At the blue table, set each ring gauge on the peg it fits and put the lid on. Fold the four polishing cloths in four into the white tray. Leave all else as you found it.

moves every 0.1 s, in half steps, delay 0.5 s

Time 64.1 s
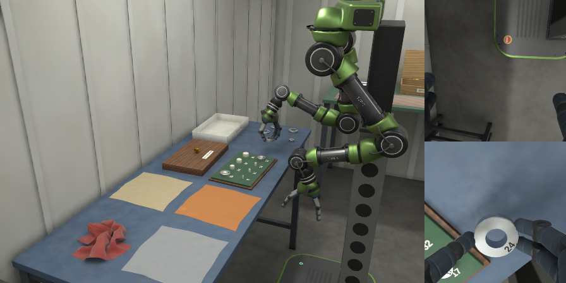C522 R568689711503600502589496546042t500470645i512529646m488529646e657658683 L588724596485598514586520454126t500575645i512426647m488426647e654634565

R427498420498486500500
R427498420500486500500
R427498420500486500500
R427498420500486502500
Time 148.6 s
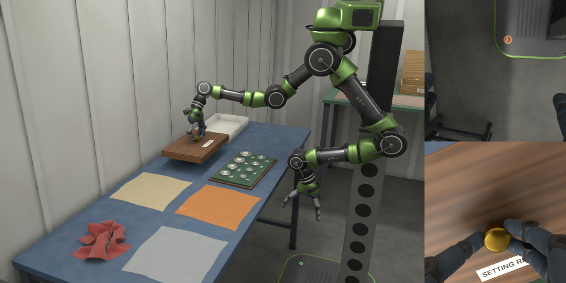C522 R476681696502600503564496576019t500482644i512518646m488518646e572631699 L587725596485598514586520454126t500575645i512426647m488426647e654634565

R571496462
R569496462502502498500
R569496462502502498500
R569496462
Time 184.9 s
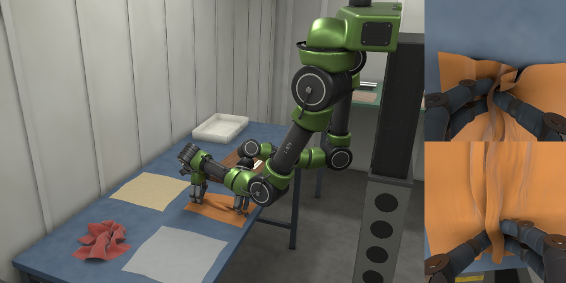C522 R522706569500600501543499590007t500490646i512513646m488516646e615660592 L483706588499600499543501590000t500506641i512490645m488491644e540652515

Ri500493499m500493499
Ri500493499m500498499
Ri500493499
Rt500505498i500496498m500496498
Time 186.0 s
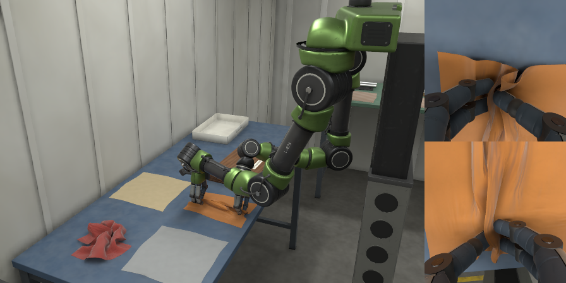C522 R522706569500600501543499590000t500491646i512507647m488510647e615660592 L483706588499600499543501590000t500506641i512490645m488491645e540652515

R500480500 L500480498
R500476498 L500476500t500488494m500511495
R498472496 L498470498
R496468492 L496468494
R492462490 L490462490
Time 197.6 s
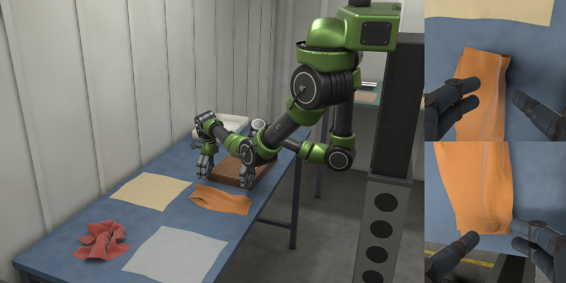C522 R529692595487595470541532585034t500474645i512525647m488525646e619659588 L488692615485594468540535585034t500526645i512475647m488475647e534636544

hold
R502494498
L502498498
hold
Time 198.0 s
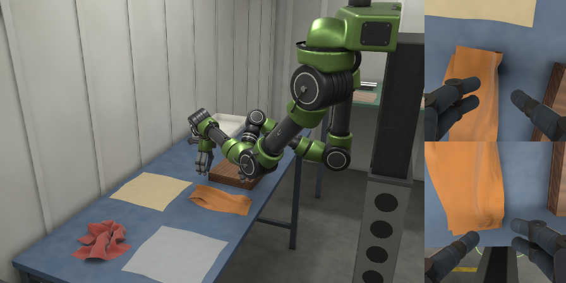C522 R529685595496600491543510590034t500474645i512525647m488525646e616660591 L488685615494599489543513590034t500526645i512475647m488475647e534641537

hold
B505499500
B515498500
B526496500
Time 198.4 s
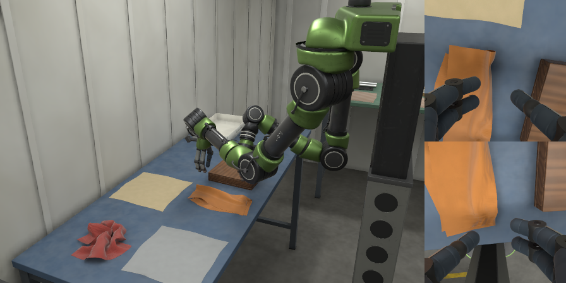C522 R529682595500600502543498590034t500474645i512525647m488525646e613660591 L488682615499600499543501590034t500526645i512475647m488475647e534642533

B535495500
B543494500
B550493500
B554492500
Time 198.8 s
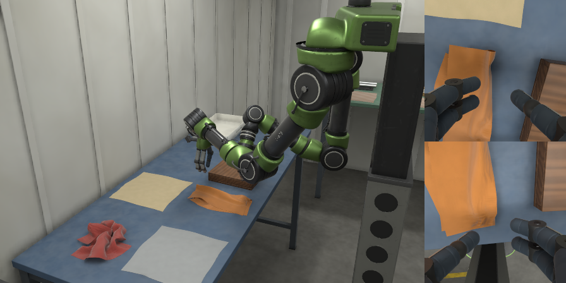C522 R529682595500600502543499590034t500474645i512525647m488525646e613660592 L488682615499600499543501590034t500526645i512475647m488475647e533643534

B556492500
B556492500
B553492500
B549493500
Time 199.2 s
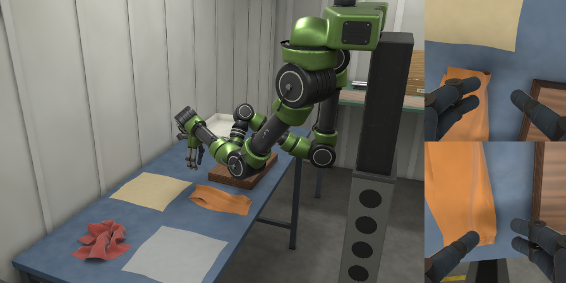C522 R517682603500600502543499590034t500474645i512525647m488525646e601660599 L476682623499600499543501590034t500526645i512475647m488475647e521642541

B542494500
B534495500
B525497500
B515498500
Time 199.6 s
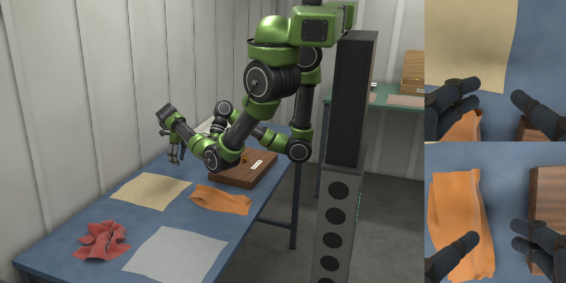C522 R497682615500600501543499590034t500474645i512525647m488525646e582660611 L456682635499600499543501590034t500526645i512475647m488475647e502642553

hold
hold
hold
hold
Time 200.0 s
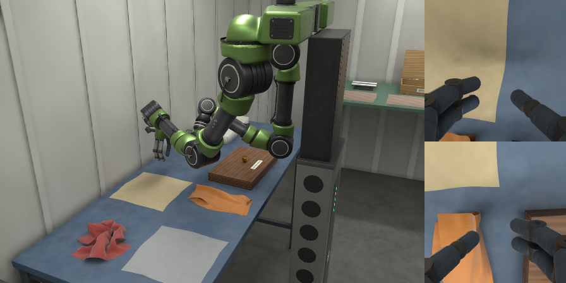C522 R481682625501600501543499590034t500474645i512525647m488525646e567660621 L440682645499600499543501590034t500526645i512475647m488475647e487643563

hold
hold
hold
hold
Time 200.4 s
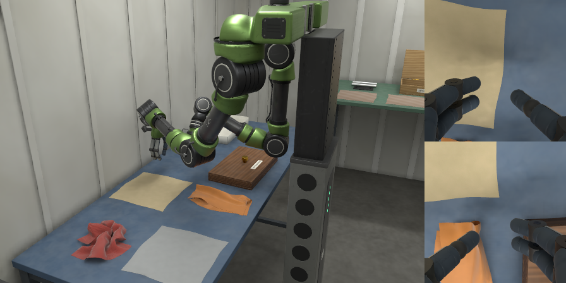C522 R479682627500600501543499590034t500474645i512525647m488525646e564660623 L438682647499600499543501590034t500526645i512475647m488475647e484643565

hold
hold
hold
hold
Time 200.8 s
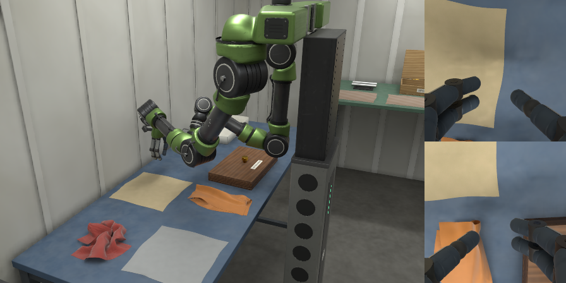C522 R478682627500600501543499590034t500474645i512525647m488525646e563660623 L438682647499600499543501590034t500526645i512475647m488475647e484642565

R486508488t500497500i500503500m500502500 L486506486t500503500i500497500m500497500
R471514477t500496500i500505500m500504500 L471514475t500504500i500496500m500496500
R459520467t500495500i500505500m500505500 L461520465t500505500i500495500m500495500
R457522465i500504500 L459522463
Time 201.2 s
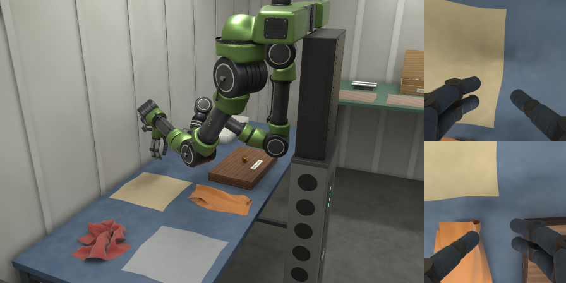C522 R479682627500600501543499590034t500474645i512525647m488525646e563660623 L438682647499600499543501590034t500526645i512475647m488475647e484643565

R455522466t500496500i500504500m500505500 L457524463t500505500i500495500m500495500
R457522465t500496500i500504500m500504500 L457524465
R457522467t500495500i500505500m500505500 L457522465t500505501i500494500m500495500
R457522467 L459520465t500503501i500496500
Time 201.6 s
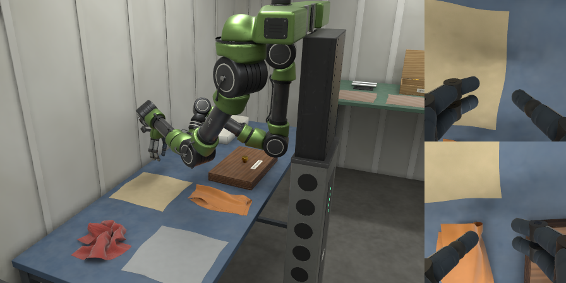C522 R477683626500600501543499590038t500472645i512527647m488527646e562660624 L436683645499600499543502590038t500528645i512473647m488473647e483643564

R457522467t500495500i500505500m500505500 L459520465t500505500i500494500m500494500
R457522467 L459522465500498500500i500497500m500496500
R457522467500498500500t500494500i500506500m500506500 L457522465t500506500i500494500m500494500
R457522467t500496500i500504500m500504500 L457522465t500503500i500497500m500497500
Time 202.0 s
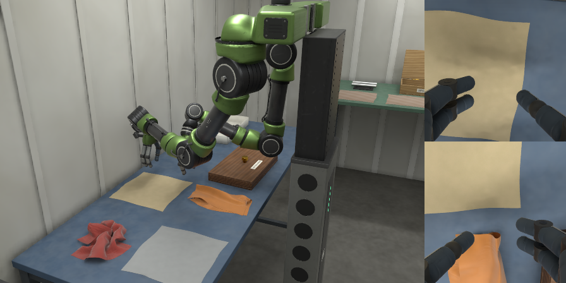C522 R469687620501600502543498590048t500467645i512532647m488532646e557659624 L428687640499600499543501590048t500533645i512468647m488468647e480643562

R457522467t500494500i500506500m500506500 L459522465t500506500i500494500m500494500
R459520469t500496500 L461520467
R471514477 L473514477
Lt500501500
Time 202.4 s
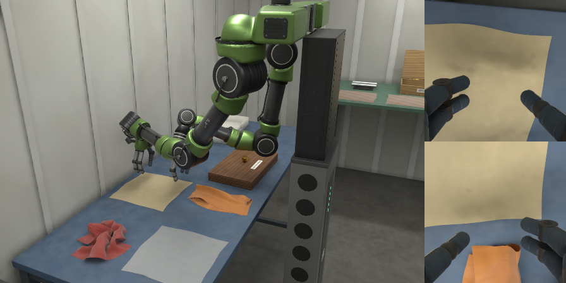C522 R461691615501600502543498590058t500462645i512537647m488537646e551659624 L420691634499600499543501590058t500538646i512463647m488463647e477642560

L498500496
hold
hold
hold
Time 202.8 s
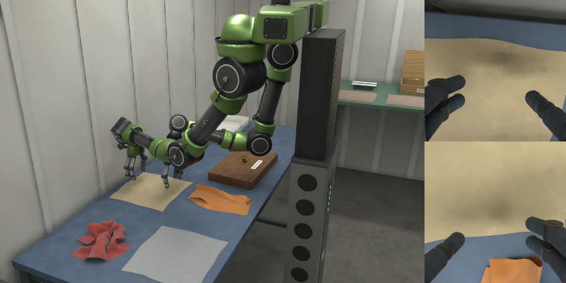C522 R453695609501600502542498591070t500456645i512543647m488542646e544658624 L413695628500600499542501591069t500544646i512458647m488457647e473641559

hold
L502498500
hold
hold
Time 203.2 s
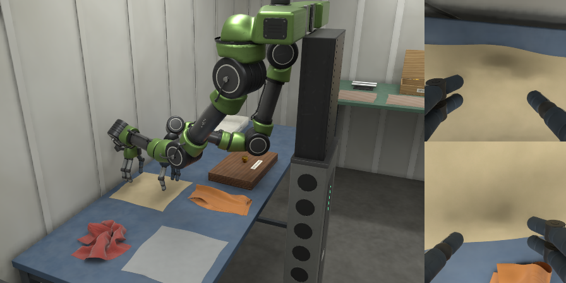C522 R451696608501600502542498591072t500455645i512544647m488544646e543658623 L411696627500600499542501591071t500545646i512456647m488456647e472640558

R500514500 L498512502
R500528500 L494526504
R498538498 L492536504
R498536498 L492536504
R500530498 L494530502
R502524500 L496524502
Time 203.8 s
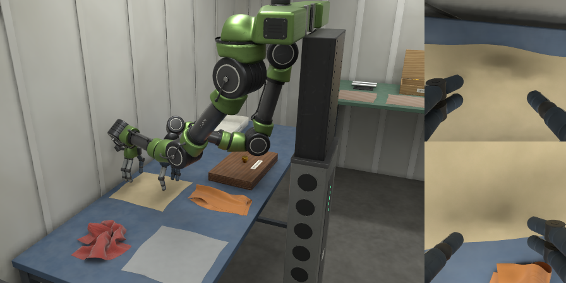C522 R451696608501600502542498591072t500455645i512544647m488544646e543658623 L411696627499600499542501591072t500545646i512456647m488456647e472640558

R502520500 L500520500
R502516500 L502516500
L502510500
R502504500
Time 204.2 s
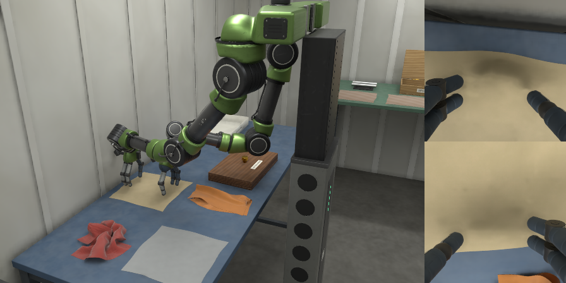C522 R450703608501600502542498591072t500455645i512544647m488544646e543658623 L409703628500600499542501591072t500545646i512456647m488456647e470638559

hold
hold
hold
Rt500505500i500495500m500495500 Lt500495500i500504500m500505500
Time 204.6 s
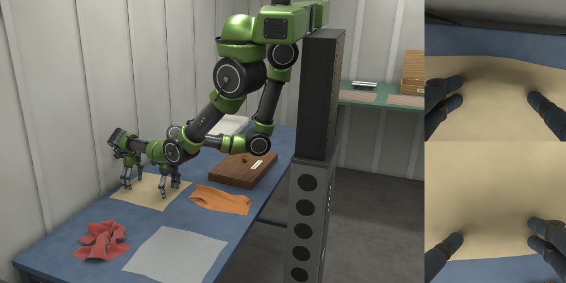C522 R450706608501600502542498591072t500455645i512544647m488544646e543658623 L409706628499600499542501591072t500545646i512456647m488456647e470638560

hold
Rt500505500i500495500m500495500 Li500504500m500505500
R500500498498500500500t500505500i500495500m500495500 Lt500495500i500505500m500505500
Rt500505500i500495500m500495500 Lt500495500i500505500m500505500
Rt500505500i500495500m500495500 Lt500495500i500505500m500505500
R502498500t500505500i500495500m500495500 Lt500495500i500505500m500505500
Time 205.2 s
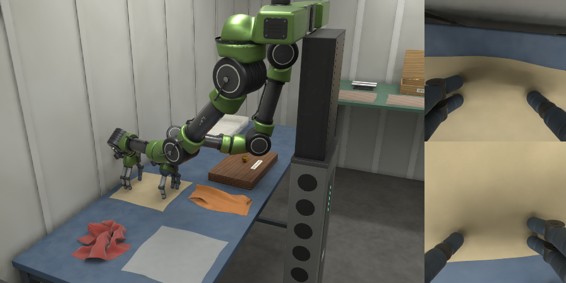C522 R450707608501600502542498591068t500457645i512542647m488542646e544658623 L409706628499600499542501591069t500543646i512457647m488458647e469637560

Rt500505500i500495500m500495500 Lt500495500i500505500m500505500
Rt500505500i500495500m500495500 Lt500495500i500505500m500505500
Rt500505500i500495500m500495500 Lt500495500i500505500m500505500
Rt500505500i500495500m500495500 Lt500495500i500505500m500506500
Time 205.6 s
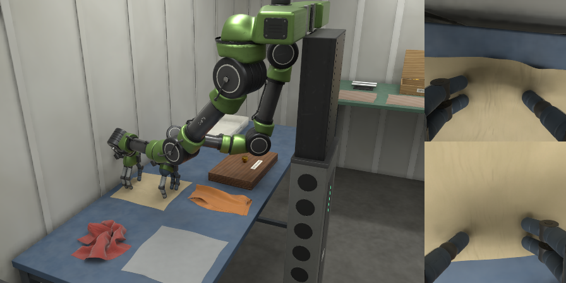C522 R450707608501600501542499591057t500463645i512536647m488536646e543658623 L409706628499600499542501591059t500539646i512462647m488464647e469637560

Rt500505500i500495500m500495500 Lt500495500i500505500m500506500
Rt500505500i500495500m500495500 Lt500495500i500506500m500506500
Rt500505500i500495500m500495500 Lt500494500i500506500m500506500
Rt500505500i500495500m500495500 Lt500494500i500506500m500506500
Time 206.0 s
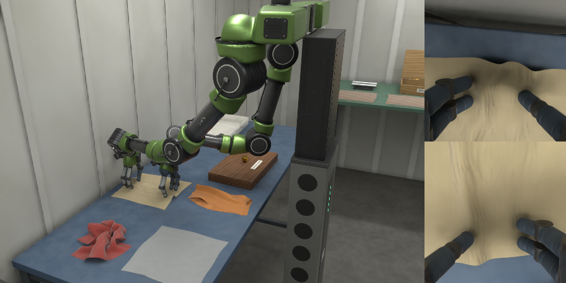C522 R450707608501600501542499591046t500468646i512531647m488531647e544658623 L409706628499600499542501591049t500534646i512467647m488469647e469637560

Rt500505500i500495500m500495500 Lt500494500i500506500m500506500
Rt500505500i500495500m500495500 Lt500494500i500506500m500506500
Rt500505500i500495500m500495500 Lt500494500i500506500m500506500
Rt500505500i500495500m500495500 Lt500494500i500506500m500506500
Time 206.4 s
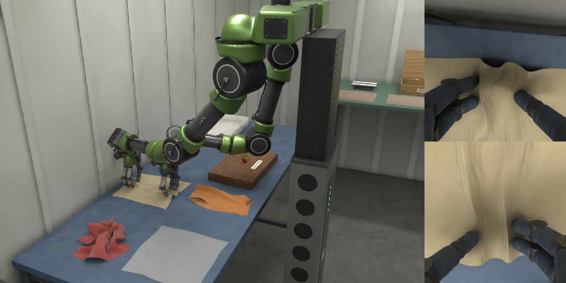C522 R450706608501600501542499591035t500474646i512525647m488525647e544658623 L409706628500600499542501591038t500529646i512473647m488475647e469637560

Rt500505500i500495500m500495500 Lt500494500i500506500m500506500
Rt500505500i500495500m500495500 Lt500494500i500506500m500506500
Rt500505500i500495500m500495500 Lt500494500i500506500m500506500
Rt500505500i500495500m500495500 Lt500494500i500506500m500506500
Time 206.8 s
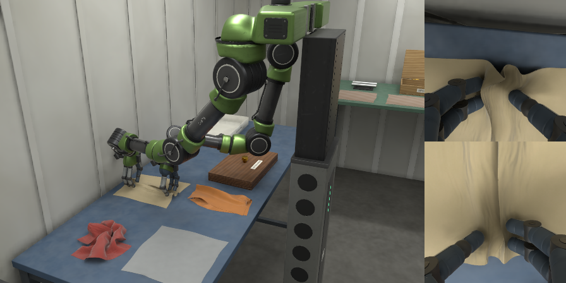C522 R450706608501600501542499591023t500480646i512520647m488520646e544658623 L409706628500600499542501591025t500523646i512479647m488482647e469637560

Rt500505500i500494500m500495500 Lt500494500i500506500m500506500
Rt500505500i500494500m500495500 Lt500494500i500506500m500506500
Rt500505500i500494500m500495500 L502502498t500494500i500506500m500506500
Rt500506500i500494500m500495500 Lt500493499i500507499m500507499
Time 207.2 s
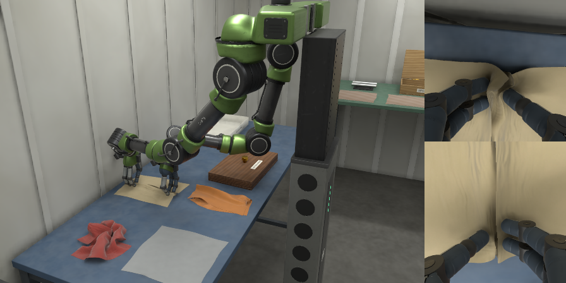C522 R450706608501600501542499591012t500485646i512514647m488514647e544658623 L409706628500600499542501591012t500516646i512486647m488488647e469637560

Rt500506499i500493499m500494499 Lt500497499i500507499
Rt500502499i500492498m500494499 Lt500493497i500505498m500506497
Ri500497498m500493499 Lt500485493i500511495m500512494
Rt500507497i500493497m500496498 Lt500477488i500516491m500518491
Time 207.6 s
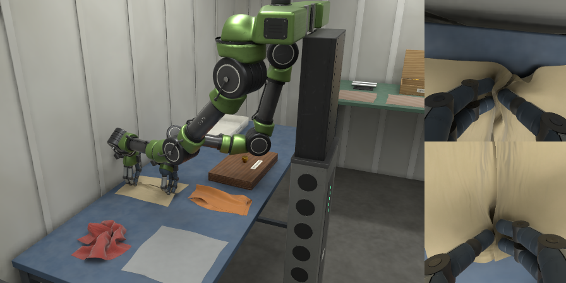C522 R450706608501600501542499591002t500490646i512509647m488509647e544658623 L409706628499600499542501591001t500511646i512492647m488493648e469637560

Rt500516493i500488494m500491495 Lt500475487i500518491m500519490
Rt500523488i500482491m500485491
Rt500524487i500481490m500483491
hold
hold
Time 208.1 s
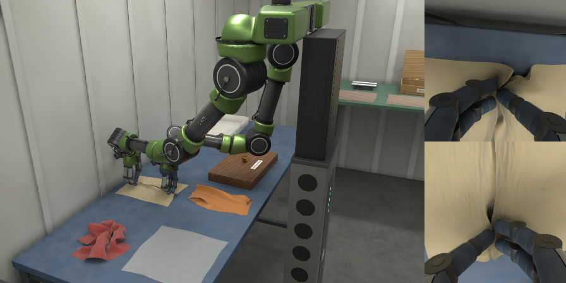C522 R450706608501600501542499591000t500491647i512507648m488506648e543658623 L409706628499600499542501591000t500510647i512495647m488495648e469637560

hold
R502498498 L502496498
R502492498 L502492498
R502486498 L502486498
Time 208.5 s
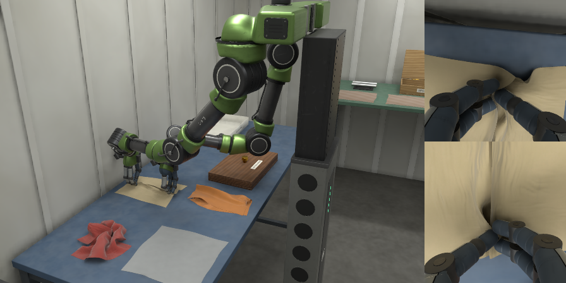C522 R450706608501600501542499591000t500495645i512505647m488505646e543658623 L409706628499600499542501591000t500508646i512496646m488496647e469637560

R502482500 L500482500
R502480500 L500478500
R502478500 L502476500
R502474500 L502472500
R502470500 L502470500
R502470498 L502470500
